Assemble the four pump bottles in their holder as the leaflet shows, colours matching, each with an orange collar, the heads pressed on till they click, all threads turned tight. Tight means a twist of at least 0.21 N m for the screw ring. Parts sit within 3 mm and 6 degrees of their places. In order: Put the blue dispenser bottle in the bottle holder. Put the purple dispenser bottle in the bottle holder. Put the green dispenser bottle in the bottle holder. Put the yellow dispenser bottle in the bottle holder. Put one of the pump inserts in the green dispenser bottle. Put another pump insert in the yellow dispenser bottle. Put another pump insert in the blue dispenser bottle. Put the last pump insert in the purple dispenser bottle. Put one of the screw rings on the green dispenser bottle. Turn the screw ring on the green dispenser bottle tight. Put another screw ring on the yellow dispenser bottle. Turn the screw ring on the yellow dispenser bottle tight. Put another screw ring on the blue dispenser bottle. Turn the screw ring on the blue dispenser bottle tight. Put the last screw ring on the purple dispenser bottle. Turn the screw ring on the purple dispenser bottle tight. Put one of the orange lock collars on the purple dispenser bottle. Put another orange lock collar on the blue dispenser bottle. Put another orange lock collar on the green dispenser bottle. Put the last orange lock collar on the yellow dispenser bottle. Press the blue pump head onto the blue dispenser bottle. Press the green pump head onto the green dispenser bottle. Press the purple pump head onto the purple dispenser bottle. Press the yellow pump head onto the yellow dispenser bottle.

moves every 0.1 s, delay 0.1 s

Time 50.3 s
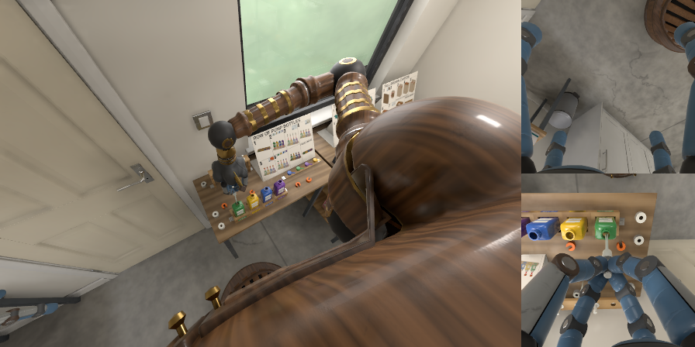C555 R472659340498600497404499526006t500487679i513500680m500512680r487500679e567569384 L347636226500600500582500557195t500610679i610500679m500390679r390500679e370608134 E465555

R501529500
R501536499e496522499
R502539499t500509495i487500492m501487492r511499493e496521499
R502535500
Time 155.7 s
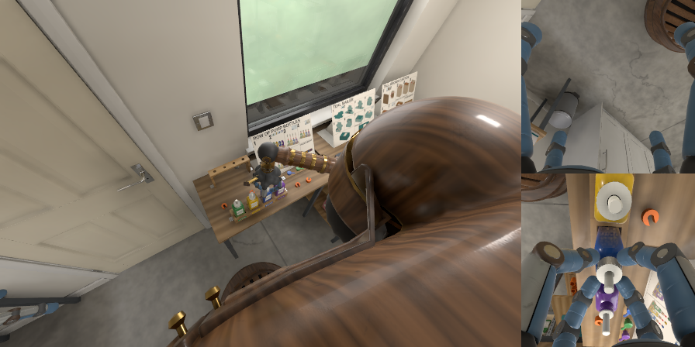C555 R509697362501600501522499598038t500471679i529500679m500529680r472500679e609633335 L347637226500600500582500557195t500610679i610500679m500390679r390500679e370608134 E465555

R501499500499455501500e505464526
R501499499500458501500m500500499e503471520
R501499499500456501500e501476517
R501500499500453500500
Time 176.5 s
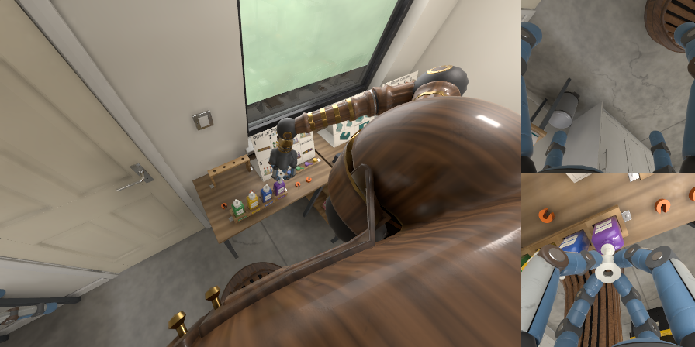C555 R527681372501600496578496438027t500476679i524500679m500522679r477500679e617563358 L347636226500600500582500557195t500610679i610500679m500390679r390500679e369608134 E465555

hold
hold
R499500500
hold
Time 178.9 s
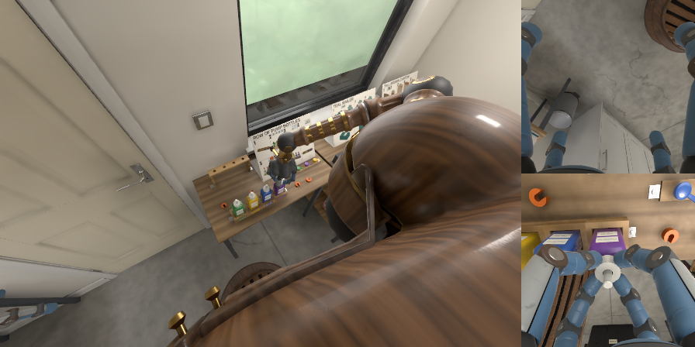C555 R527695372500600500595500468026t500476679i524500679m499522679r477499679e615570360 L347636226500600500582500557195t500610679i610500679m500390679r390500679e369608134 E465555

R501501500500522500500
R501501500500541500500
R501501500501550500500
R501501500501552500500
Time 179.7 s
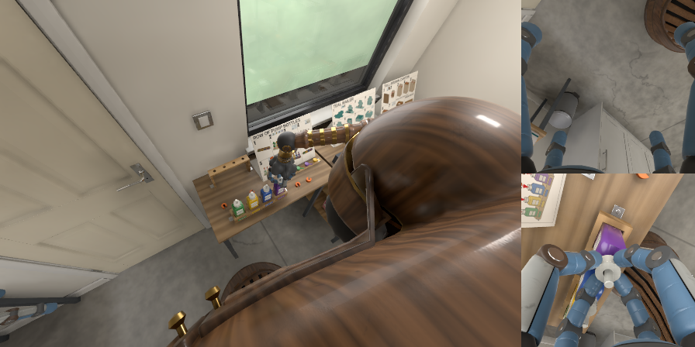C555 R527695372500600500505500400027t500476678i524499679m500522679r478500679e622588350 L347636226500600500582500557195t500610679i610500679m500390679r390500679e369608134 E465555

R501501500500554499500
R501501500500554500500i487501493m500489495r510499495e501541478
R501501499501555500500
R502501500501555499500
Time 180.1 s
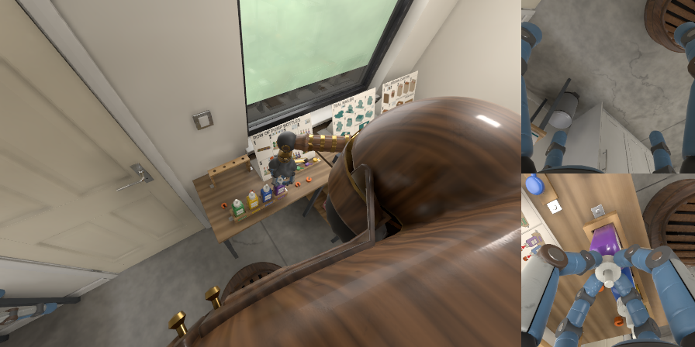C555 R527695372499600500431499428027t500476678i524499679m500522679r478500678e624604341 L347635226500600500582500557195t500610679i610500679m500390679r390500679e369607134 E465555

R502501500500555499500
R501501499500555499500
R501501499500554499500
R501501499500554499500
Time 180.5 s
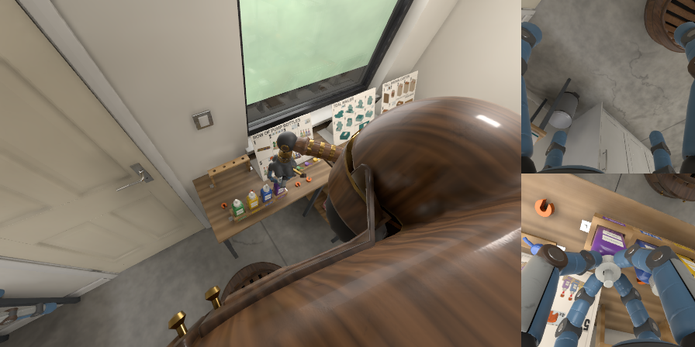C555 R527695372500600500400500501027t500476678i524499679m500522679r478500678e623621331 L347635226500600500582500557195t500610679i610500679m500390679r390500679e369608134 E465555

R501501499500555499500
R501501500500555500500
R502501499500554500500
R501501499499554499500
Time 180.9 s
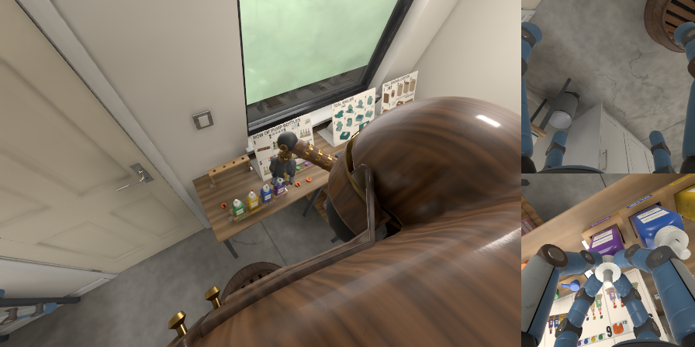C555 R527695373499600500433499574027t500476678i524499679m500522679r478500678e616638319 L347635226500600500582500557195t500610679i610500679m500390679r390500679e369608134 E465555

R501501499499555499500
R501501499500555499500
R501501499500552499500
R501501499500549500500e467526479
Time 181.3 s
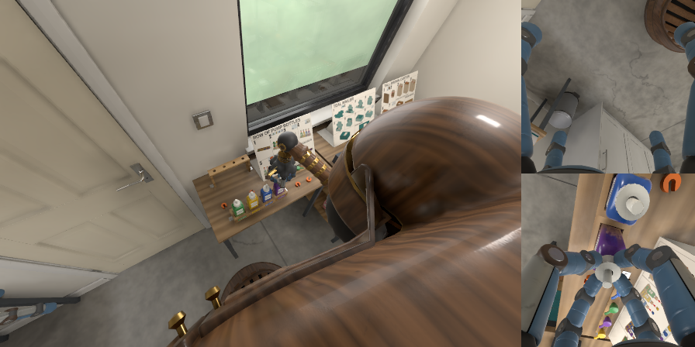C555 R527695373499600500508500600027t500476678i524499679m500522679r478500678e603654307 L347635226500600500582500557195t500610679i610500679m500390679r390500679e369608134 E465555

R501501500500547500500e480514489
R501501500500545499500e492504498
R501501499500543499500e501499502
R501501499500544500500e504497502
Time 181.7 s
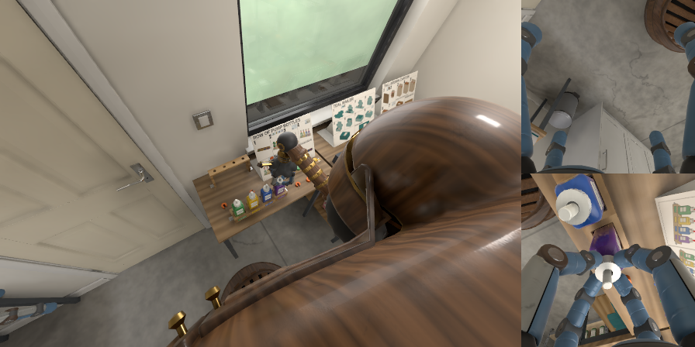C555 R527695373500600500570500572026t500476678i524499679m500522679r478500678e594661302 L347635227500600500582500557195t500610679i610500679m500390679r390500679e369608135 E465555

R501501500500546501500e504498502
R501501500500536501500i486500493m499490496e502499501
R501501500500517501500
hold
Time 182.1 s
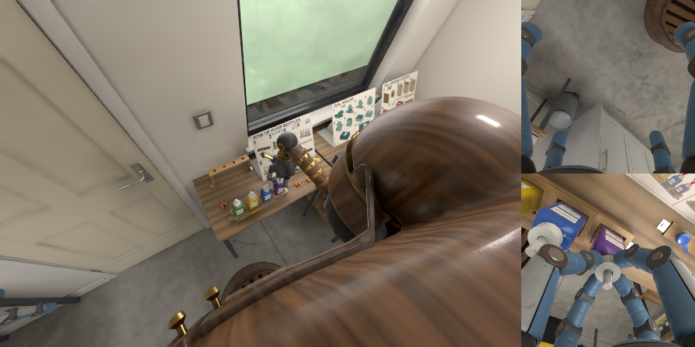C555 R527695373500600500597500526027t500476678i524499679m500522679r477500678e595660302 L347635227500600500582500557195t500610679i610500679m500390679r390500679e369608134 E465555

R501501500500501500500
hold
hold
R501500500
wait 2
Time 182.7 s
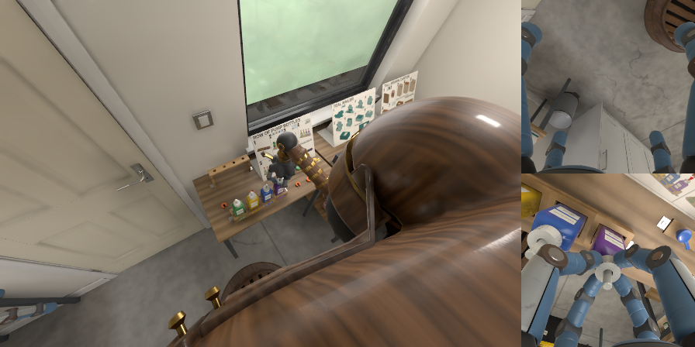C555 R527695373500600500598500522027t500476678i524500679m499522679r477500678e595660302 L347635227500600500582500557195t500610679i610500679m500390679r390500679e369608134 E465555

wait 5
Rt500507497i490500495m501493497r507499497e504497502
R501501500500498501500t500502499i497500499m500498499r502500499e510493505
R501501500500493501500t500499500i501500500m500501500r499500500e519485511
R501501500500487501500t500499500i501500500m500501500r499500500e527477518
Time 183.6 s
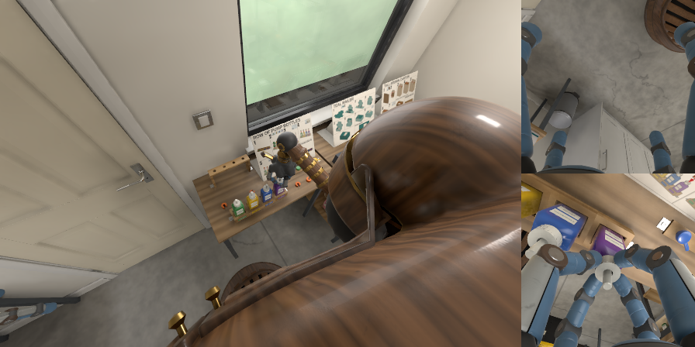C555 R527695373500600500597500525028t500475679i524500679m499523679r476499679e597659304 L347635227500600500582500557195t500610679i610500679m500390679r390500679e369608134 E465555

R502501499500480501500t500498500i502500500m500502500r498500500e531471522
R502500499500474501500t500498500i503500500m500502500r498500500
R502499500500472501500t500497500m500503500r498500500
R501499499500469500500t500499500m500502500e517477517
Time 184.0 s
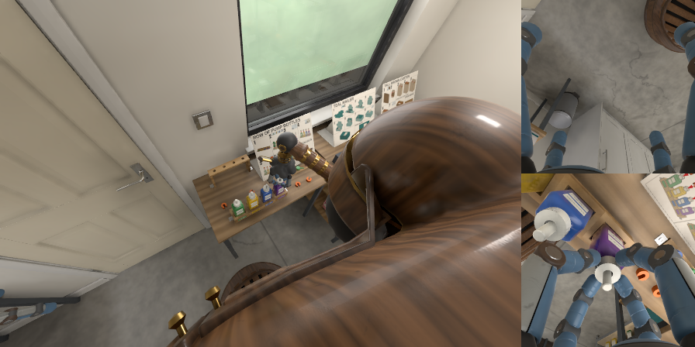C555 R527695372500600500584500554033t500473679i527500679m499525679r474499679e608648311 L347635226500600500582500557195t500610679i610500679m500390679r390500679e369608134 E465555

R501500499500459500500
R501500500500451501500m501502500r498501500
R501500500499448501500e520461527
R502499500499447501500
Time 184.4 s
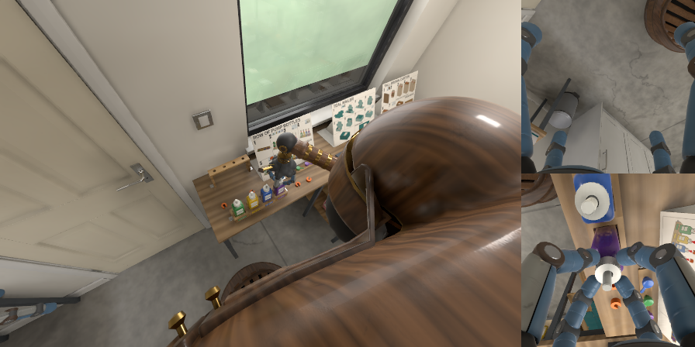C555 R527696372500600500534500594036t500472679i528500679m500528679r473500679e617636321 L347635226500600500582500557195t500610679i610500679m500390679r390500679e369608134 E465555

R501499500500447501500
R501499499500447501500
R501499499499447500500
R501499499499447500500e505461526
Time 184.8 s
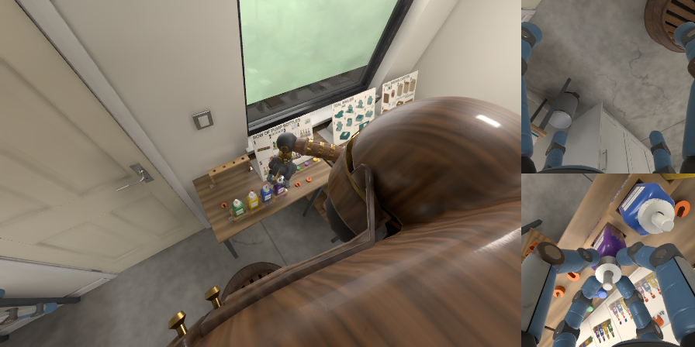C555 R527696372500600500455500589037t500472679i528500679m500528679r472500679e623619332 L347635226500600500582500557195t500610679i610500679m500390679r390500679e369608134 E465555

R500499500500447501500
R501499499500447501500
R501499499500447500500
R501499499500448500500
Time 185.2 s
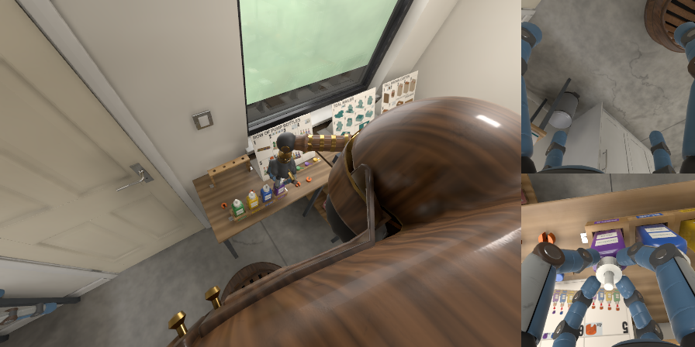C555 R527695372500600500404500529037t500472679i528500679m500528679r472500679e624602342 L347635226500600500582500557195t500610679i610500679m500390679r390500679e369608134 E465555

R501499500499453500500e496478514
R501499500499458500500
R501500499500456501500
R501499499500451501500
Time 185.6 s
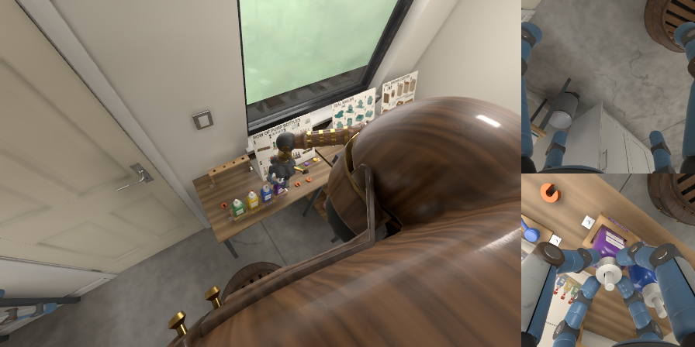C555 R527695372501600500405501468037t500472679i528500679m500528679r472500679e622591349 L347635226500600500582500557195t500610679i610500679m500390679r390500679e369608134 E465555

R501499499500448500500
R500499499500447500500
R500499499500447500500
R501499500500447500500
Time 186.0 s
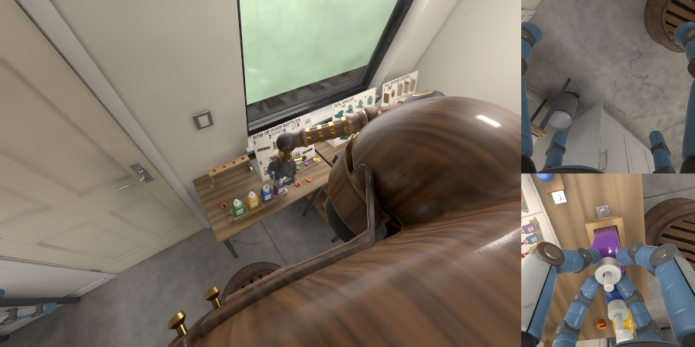C555 R527696372501600500455500411037t500472679i528500679m500528679r472500679e618578357 L347635226500600500582500557195t500610679i610500679m500390679r390500679e369608134 E465555

R501499500500447500500
R501499499500447500500
R501499499499447500500
R501499499499447501500
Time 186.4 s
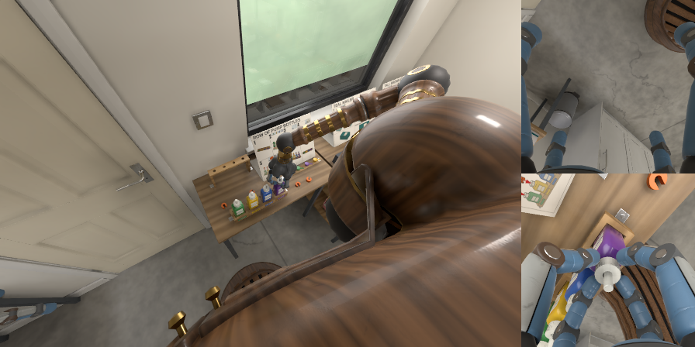C555 R527695372501600501534500406037t500472679i528500679m500528679r472500679e611565363 L347635226500600500582500557195t500610679i610500679m500390679r390500679e369608134 E465555

R501499500500447501500e477471513
R501499499500447500500
R501499499500461500500
R501499499500483500500
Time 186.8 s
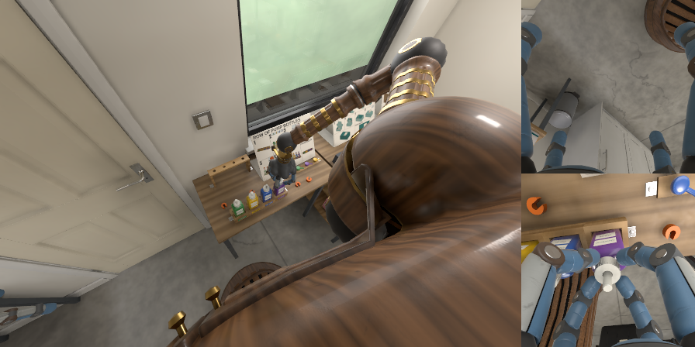C555 R527695372500600500595500467037t500472679i528500679m500528679r472500679e602552369 L347635226500600500582500557195t500610679i610500679m500390679r390500679e369608134 E465555

hold
hold
Rt500501500i499500500m500498500
Rt500505500i494500500m500494500r505500500
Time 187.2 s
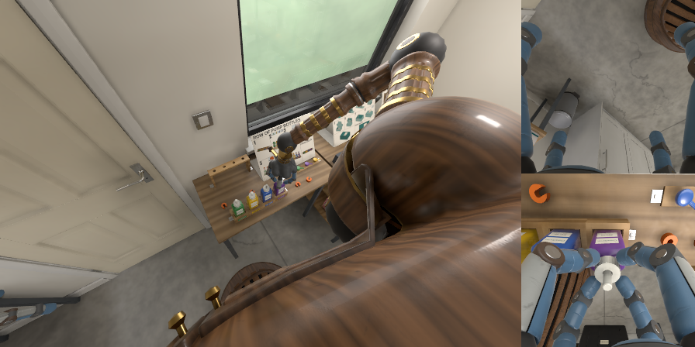C555 R527695372500600500597500475037t500472679i528500679m500528679r472500679e600550370 L347635226500600500582500557195t500610679i610500679m500390679r390500679e369608134 E465555

R500500500500502500500t500505500
R501500500500507500500t500505500i494500500m500494500r505500500
R501500499500515500500t500501499i498500499m500498499r501500499
R501500499500531500500t500504497i494500496m500493496r505500497
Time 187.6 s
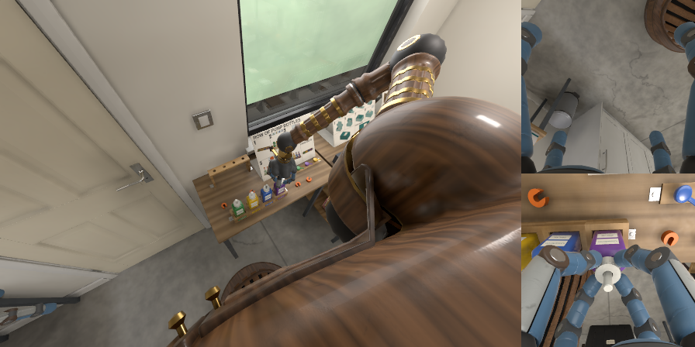C555 R527695372500600500594500467029t500476680i524500680m500524680r475500680e600551370 L347635226500600500582500557195t500610679i610500679m500390679r390500679e369608134 E465555

R501500499500546501500t500507496i490500494m500489494r510500495
R501500499500552500500t500509495i487501493m500487493r512500494
R501500499500553500500t500509496i488501494
R500500500501553500500r511499495
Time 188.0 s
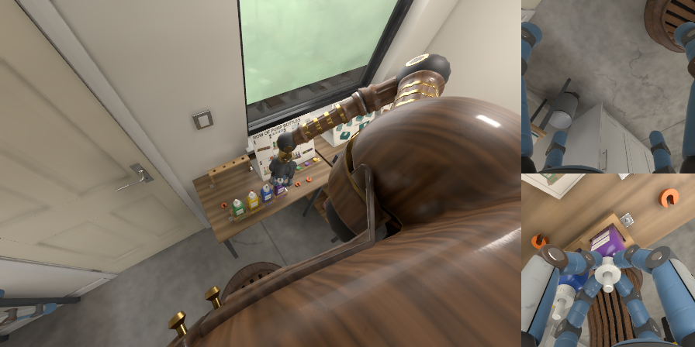C555 R527695372500600500552500415027t500476678i523500678m500523679r476500678e608560365 L347635226500600500582500557195t500610679i610500679m500390679r390500679e369608134 E465555

R500500499501553500500m499488494
R500500499500553500500
R501500499500553500500
R501500499500553500500
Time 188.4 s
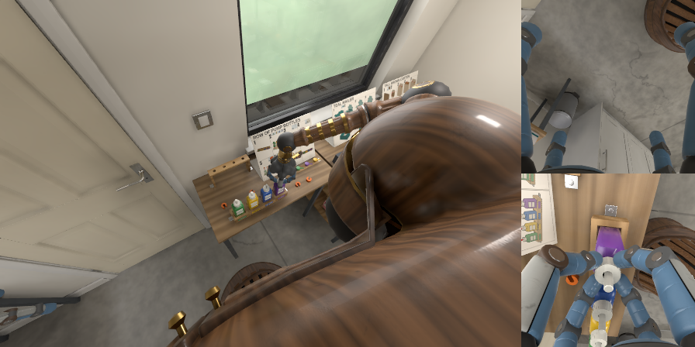C555 R527695372500600500474500403027t500477679i523500678m500523679r476500678e617573359 L347635226500600500582500557195t500610679i610500679m500390679r390500679e369608134 E465555

R500500499500553500500
R500500499500553499500
R500500499500553499500
R500500500500553500500e505532483
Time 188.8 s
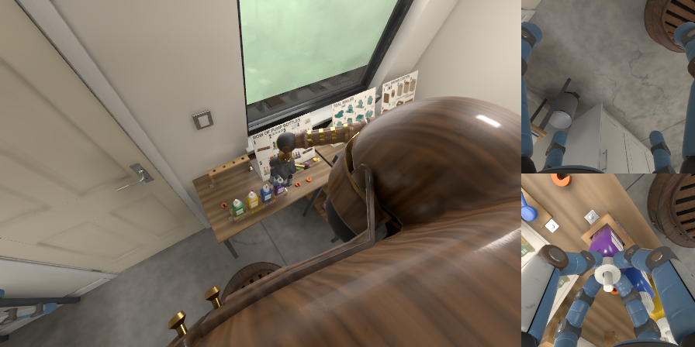C555 R527695372500600500412500452027t500476679i523500678m500523679r476500678e622587351 L347635226500600500582500557195t500610679i610500679m500390679r390500679e369608134 E465555

R501500500500553500500
R501500499500553500500
R501500499500554499500
R500500499500554499500
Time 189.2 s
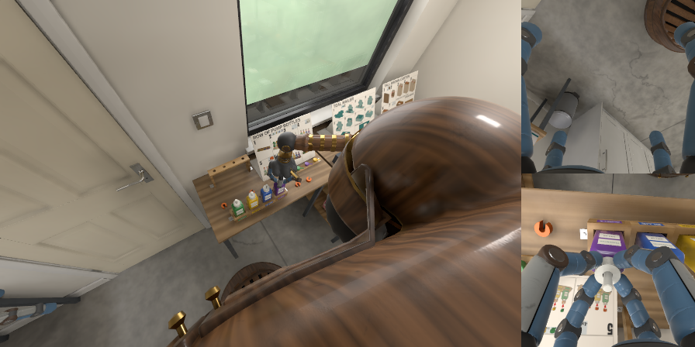C555 R527696372500600499402500521027t500476679i523500678m500523679r476500678e624602342 L347635226500600500582500557195t500610679i610500679m500390679r390500679e369608134 E465555

R500500499501553500500
R500500499501553500500
R501500499500553500500e491535478
R501500499500553499500
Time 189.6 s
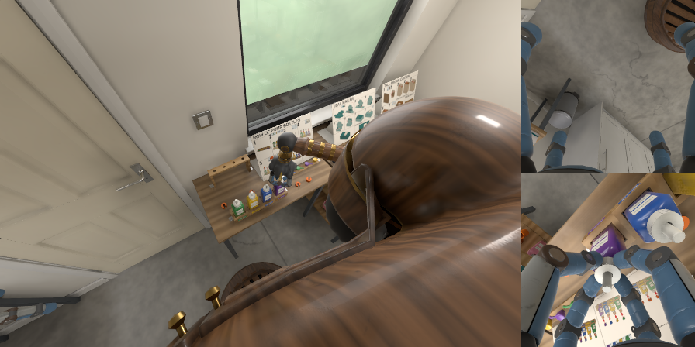C555 R527696372499600500448500585027t500477679i523500678m500523679r476500678e623619331 L347635226500600500582500557195t500610679i610500679m500390679r390500679e369608134 E465555

R501500500500553499500
R500500499500553500500
R500500499500553500500
R500500499501553499500e477536476
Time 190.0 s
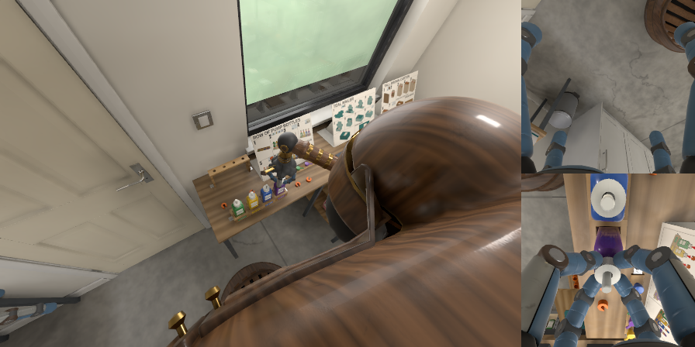C555 R527696372499600499536501593027t500477679i523500678m500523679r476500678e617636320 L347635226500600500582500557195t500610679i610500679m500390679r390500679e369608134 E465555

R500500499501553499500
R500500499500553499500
R501500499500549499500e468532477
R501500500501531499500i489500495m501488494
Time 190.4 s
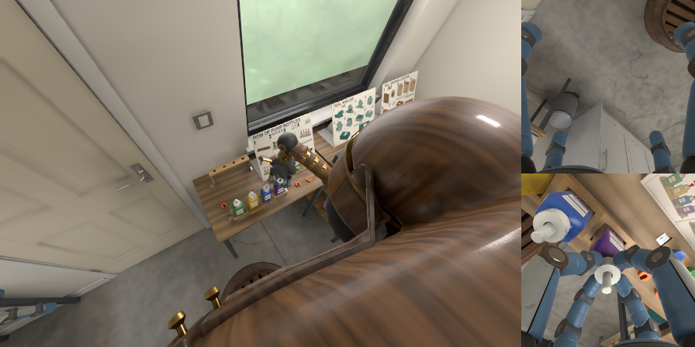C555 R527696372499600499592501539027t500477679i523500678m500523679r476500678e605652308 L347635226500600500582500557195t500610679i610500679m500390679r390500679e369608134 E465555

hold
R501500500500501500500
hold
hold
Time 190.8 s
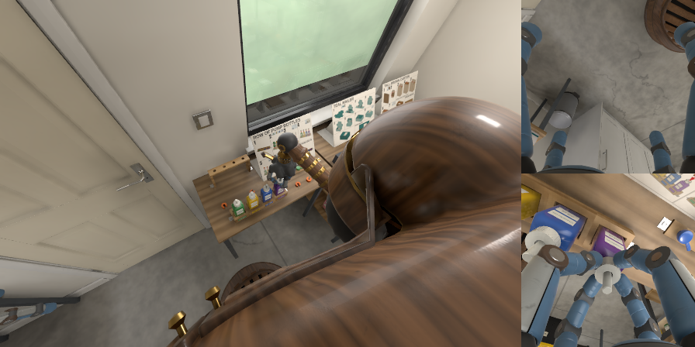C555 R527696373500600500598500522027t500477679i523500679m500523679r476500678e600657305 L347635226500600500582500557195t500610679i610500679m500390679r390500679e369608134 E465555

Rt500506497i491500496m500491496r508500496e505495504
R501499499500498500500t500502499i497500499m500497499r503500499e510490508
R501499499500493500500t500499500i501500500m500501500r499500500e518483514
R501500499500487500500t500499500i501500500m500501500r499500500e525475521
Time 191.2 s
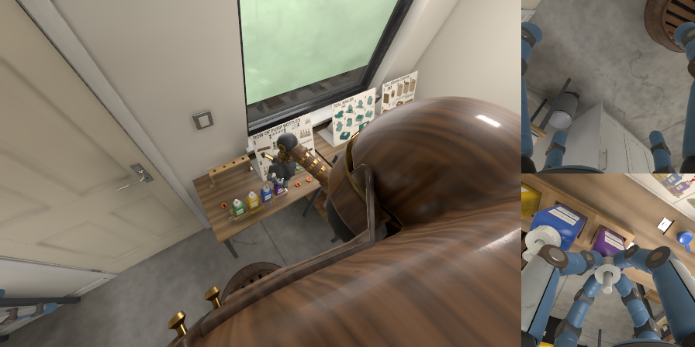C555 R527696372500600500597500524028t500476679i524500679m500524679r475500679e602655306 L347635226500600500582500557195t500610679i610500679m500390679r390500679e369608134 E465555

R502500500500480500500t500498500i502500500m500502500r498500500e527469525
R502499500500474501500t500498500i502500500r498500500
R501499500500471501500t500497500i503500500m500502500r497500500e517476516
R501499499500467501500t500498500r499500500
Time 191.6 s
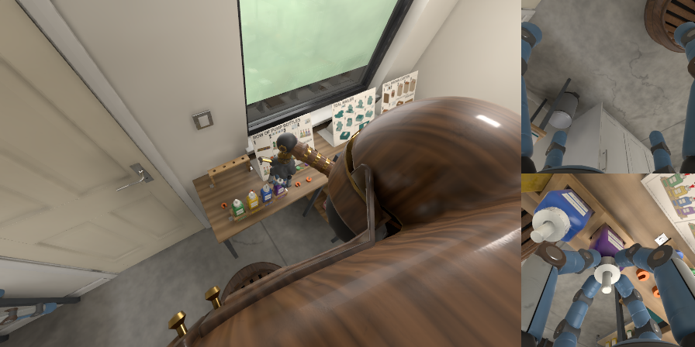C555 R527696372500600500584500554033t500473679i526500679m500526679r473500679e612643315 L347635226500600500582500557195t500610679i610500679m500390679r390500679e369608134 E465555

R501499499500458501500
R501499500500451501500m500502500e517464526
R501500500500448500500i501500500
R501500500499447500500r499500500
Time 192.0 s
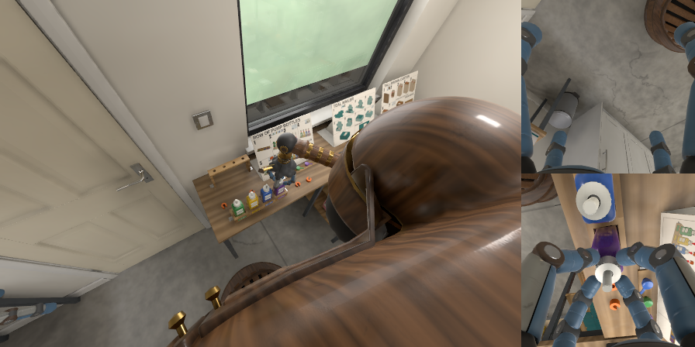C555 R527696373500600501533499594036t500472679i528500679m500528679r472500679e620630324 L347635226500600500582500557195t500610679i610500679m500390679r390500679e369607134 E465555

R501499499499447501500
R501499499499447501500e507461524
R501499499500447501500
R501499500500448500500
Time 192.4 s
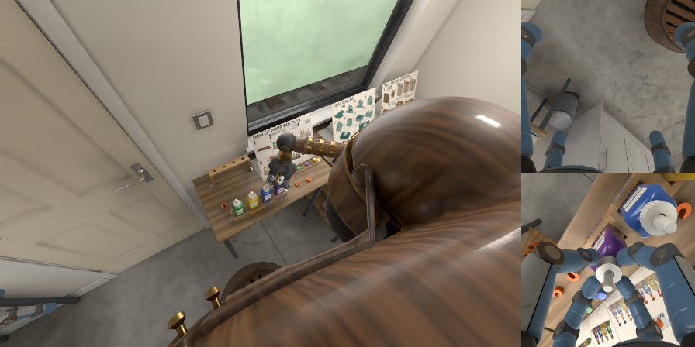C555 R527696372500600500454500589037t500472679i528500679m500528679r471500679e624613336 L347635226500600500582500557195t500610679i610500679m500390679r390500679e369608134 E465555

R501499500500448500500
R501499500499447500500e496463524
R501499499499447501500
R500499499500456501500
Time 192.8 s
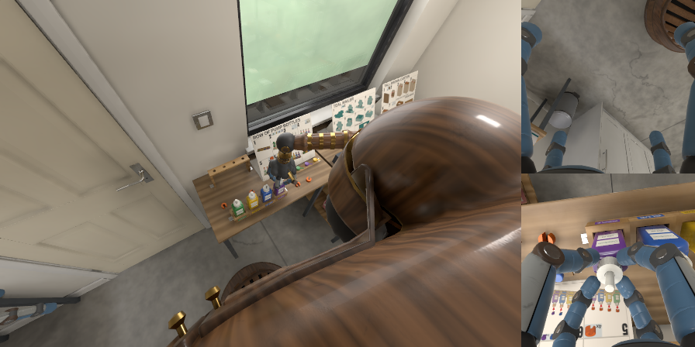C555 R527696372501600500404501528037t500472679i528500679m500528679r471500679e623597346 L347635226500600500582500557195t500610679i610500679m500390679r390500679e369608134 E465555

R501499499500476500500
hold
hold
Rt500502500i498500500m500497500r502500500
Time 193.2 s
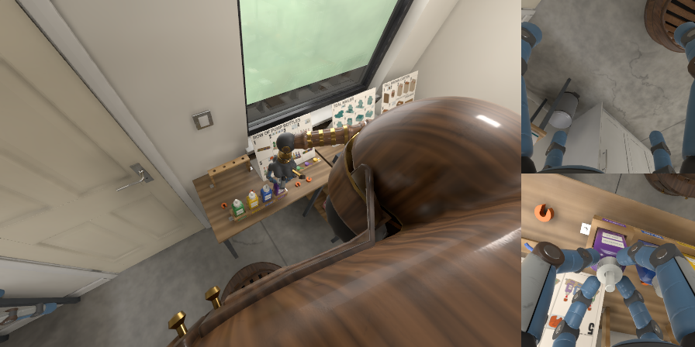C555 R527696372501600500400501497037t500472679i528500679m500528679r471500679e622590350 L347635226500600500582500557195t500610679i610500679m500390679r390500679e369608134 E465555

R500500499500502500500t500505500i494500500m500494500r505500500
R500500498500507500500t500505500
R500499498500515500500t500505500i494500500m500493500r505500500
R501500499500530500500t500500499i499500499m500499499r502500500
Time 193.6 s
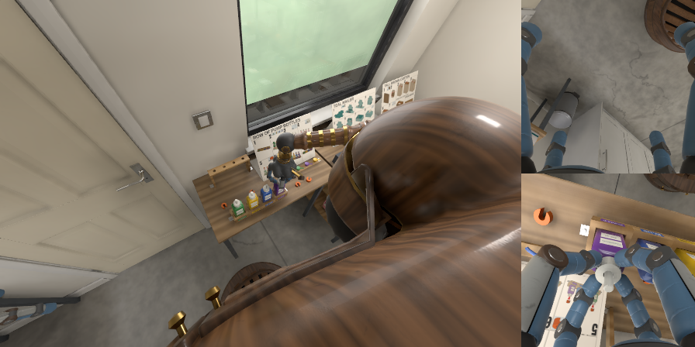C555 R527696372501600500400501502030t500475679i525500680m500525680r475500679e622591350 L347635226500600500582500557195t500610679i610500679m500390679r390500679e369608134 E465555

R501500499500544501500t500505497i491501495m500491495r507500496e504526484
R501501499500550500500t500510494i484501491m500484491r514500492
R501500499500551500500t500514493i480501489m499479488r519499489
R500500499501551500500m499480489r518499490
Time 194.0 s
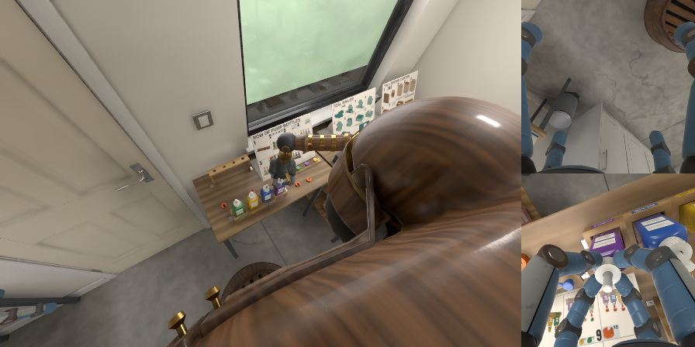C555 R527696372500600499424501565027t500477678i523499679m501523679r477500678e624601343 L347635226500600500582500557195t500610679i610500679m500390679r390500679e369608134 E465555

R500500500501551499500
R500500499500551499500i481502490
R501500499500549500500
R501500499501538500500e494525484
